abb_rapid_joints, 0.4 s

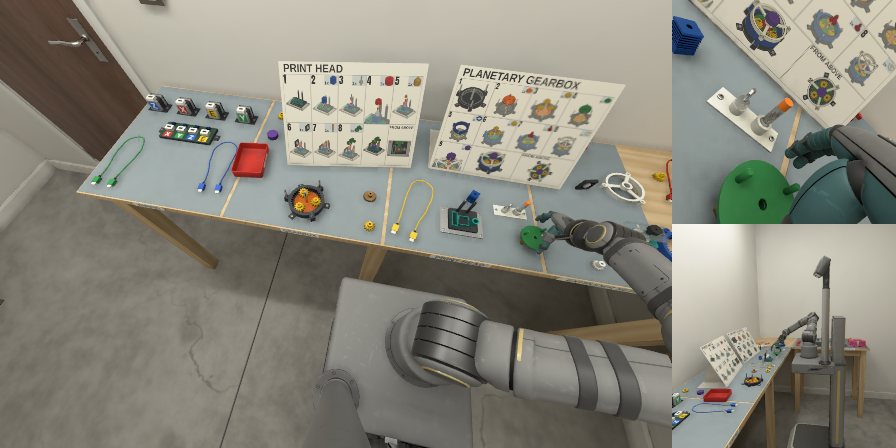R joints 102 58 62 105 -58 21 -5, 408 -329 44, 0 0 -100, 98 -18 0, 81, tips 12 -13 102, 18 91 103, 4 91 104. Torso joints 595. Base. Camera 2 170 686, 46 9 -89, 19 -98 0
MoveAbsJ [101.9,57.8,62.1,105.4,-57.8,21.4,-5.3], vmax, fine, tool0;
g_MoveTo 80.6;
Set_thumb [12.3,-12.7,102.4];
Set_index [18.0,90.9,102.9];
Set_middle [3.8,91.2,104.3];
Set_torso [595.0];
Set_base [0.0,0.0,0.0];

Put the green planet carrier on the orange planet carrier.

MoveAbsJ [100.2,58.8,59.1,105.1,-59.1,18.9,-4.6], vmax, fine, tool0;
Set_thumb [12.4,-12.7,102.3];
Set_index [18.2,91.2,103.5];
Set_middle [3.8,91.3,104.3];
Set_base [0.0,0.2,0.0];
